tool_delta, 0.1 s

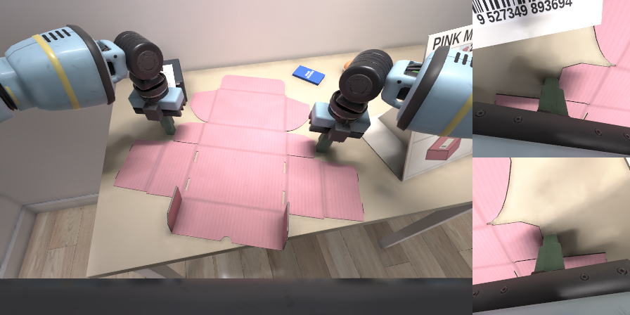R 212 462 345, -7 100 1, 99 7 -15, 0. L -173 462 402, 6 100 -2, 99 -6 -15, 0. Base. Head 0 56. Camera 1275, 0 83 56, 100 0 0

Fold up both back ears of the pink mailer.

R500495500500500500501 L500506501499500500500 B500500500 E501500
